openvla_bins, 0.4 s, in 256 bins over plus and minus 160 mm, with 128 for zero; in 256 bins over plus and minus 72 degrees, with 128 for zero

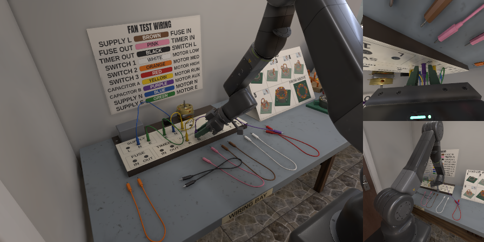R 72 49 841, -66 51 54, -28 50 -82, 24. Base. Camera 1335, -9 -87 -49

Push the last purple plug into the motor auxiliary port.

139 107 111 128 128 128 55 128 128 128
